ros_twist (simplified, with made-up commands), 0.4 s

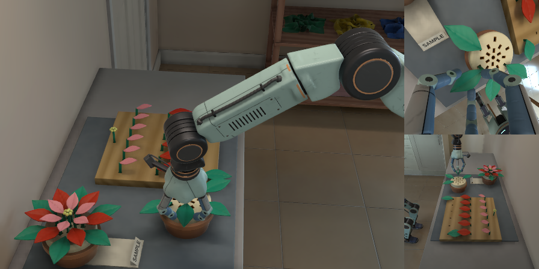R 598 28 127, 2 -25 -97, -84 -53 12, 43, tips 0 -30 147, 25 14 147, -25 14 147. Base. Camera 514 913 976, 5 -81 -59, -100 -7 2

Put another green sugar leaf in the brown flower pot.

twist: {linear: {x: 0.001, y: 0.000, z: -0.006}, angular: {x: 0.10, y: 0.00, z: 0.02}}
gripper: {position: 0.040}
thumb: {thumb_x: 0.000, thumb_y: 0.000, thumb_z: 0.000}
index: {index_x: 0.000, index_y: 0.000, index_z: 0.000}
middle: {middle_x: 0.000, middle_y: 0.000, middle_z: 0.000}
cmd_vel: {linear: {x: 0.000, y: 0.000}, angular: {z: 0.000}}
